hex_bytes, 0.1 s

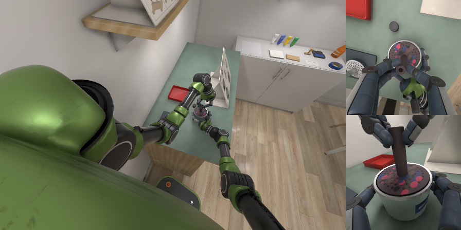R 206 802 528, -14 20 97, 99 0 14, 96, tips 0 -57 145, 12 56 146, -12 57 146. L 209 718 533, -9 100 2, 97 9 -21, 8, tips 0 12 144, 12 -13 146, -12 -13 145. Base. Camera 850, 0 84 54, 100 0 0

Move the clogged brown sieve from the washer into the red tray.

8008008008008008005A38008008008008008008008008008117D971180B8007F2FFF800800800800800800800800800800800800
